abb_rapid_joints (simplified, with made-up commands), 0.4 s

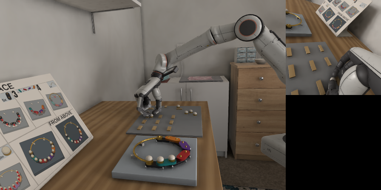R joints 43 33 80 22 74 -96, 616 -319 13, -6 19 -98, 96 29 0, 1, tips 24 49 155, 26 81 157, 9 62 93, -14 58 83, -30 58 75. Torso joints 343. Base. Camera 812 626 334, -17 -96 -22, -98 18 -6
MoveAbsJ [43.5,33.3,80.1,21.7,74.1,-95.8], v10, fine, tool0;
g_MoveTo 1.1;
Set_thumb [24.4,49.3,154.9];
Set_index [25.6,81.3,156.8];
Set_middle [9.0,62.0,93.2];
Set_ring [-14.1,57.7,83.0];
Set_little [-30.3,57.7,74.8];
Set_torso [342.8];
Set_base [0.0,0.0,0.0];

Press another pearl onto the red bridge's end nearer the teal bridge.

MoveAbsJ [42.9,31.4,78.4,19.2,77.8,-94.7], v100, fine, tool0;
g_MoveTo 0.0;
Set_thumb [25.4,60.1,149.7];
Set_index [27.1,71.2,151.7];
Set_middle [9.1,64.0,88.8];
Set_ring [-14.3,60.0,79.8];
Set_little [-30.4,59.0,71.8];
Set_base [0.0,-0.2,0.0];
